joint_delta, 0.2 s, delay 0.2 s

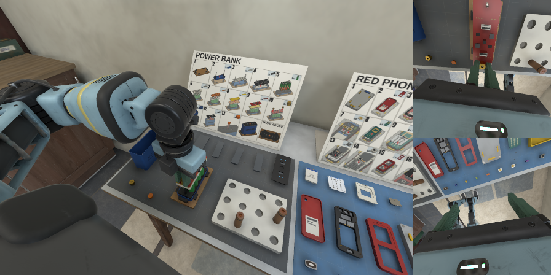R joints 137 70 -80 127 -69 107 -119, 371 -313 229, 0 0 -100, 0 -100 0, 110. L joints 114 52 -80 131 90 -97 74, 386 206 95, -1 1 -100, -9 -100 -1, 14. Torso joints 362. Base. Head 28 43. Camera 203 39 467, 64 34 -68, 47 -88 0

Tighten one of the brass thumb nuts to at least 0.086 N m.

L500499501499500499001494 B500500500
